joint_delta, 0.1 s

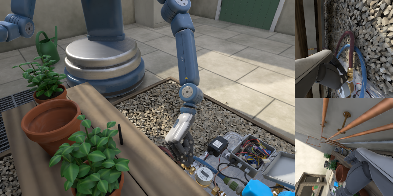R joints 23 13 -4 84 77 -60 49, 832 -106 553, 2 100 1, 91 -1 -42, 136, tips 21 -16 175, 30 148 177, 6 149 178, -18 150 173, -40 147 146. L joints 36 37 -58 35 -56 17 43, 820 591 115, 52 46 -72, -46 86 22, 0, tips 22 -62 173, 23 -76 177, 9 -62 98, -14 -57 87, -30 -57 78. Torso joints 11. Camera 1295 484 775, -80 -10 -59, -11 99 -2

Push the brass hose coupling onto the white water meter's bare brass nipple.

Rt500500500 L478525469575494401560519t499526502i498480503m500498504r500500502l500501502
